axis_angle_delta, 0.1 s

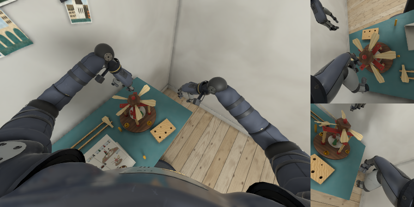R 520 -100 263, 5 -2 -100, 58 81 1, 30, tips 15 25 124, 24 69 125, 7 70 126, -9 40 65, -21 39 60. L 497 258 315, 11 42 -90, -2 91 42, 25, tips 16 -19 107, 16 -75 107, 6 -43 74, -10 -41 66, -21 -39 59. Base. Camera 118 11 817, 52 8 -85, 15 -99 0

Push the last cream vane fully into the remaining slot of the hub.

right position: 0.0 0.0 0.0; rotation: -0.82 -0.56 -0.13 0.1; gripper: 3.0; thumb: 0.0 0.0 0.0; middle: 0.0 0.0 0.0; little: 0.0 0.0 0.0
left position: -2.5 4.6 -0.4; rotation: -0.42 0.04 0.91 5.0; gripper: 2.5; thumb: 0.0 0.0 0.0; index: 0.0 0.0 0.1; middle: 0.0 0.0 -0.1; ring: 0.0 0.0 0.0; little: 0.0 0.0 0.0
base: 0.0 0.0 0.0
